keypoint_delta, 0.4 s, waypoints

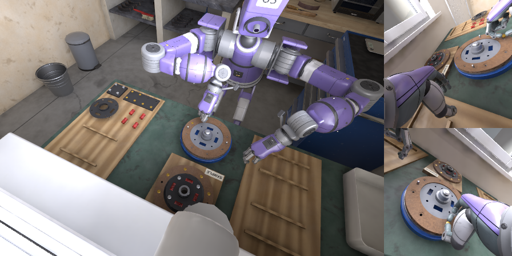R 120 682 560, 2 100 2, -54 3 -84, 0, tips 18 35 106, 19 56 107, 6 44 66, -10 41 59. L 296 658 352, 0 100 0, 93 0 36, 43, tips 14 -18 124, 23 -75 126, 6 -76 126, -10 -40 66. Base. Camera 730, 6 80 59, 100 -7 0

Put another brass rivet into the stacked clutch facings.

R499504499497501497502501504t500502499i500497498m500500500r500500500 L500500500504500501496500498t500500500i500499500m500500500r500500500 B500500500
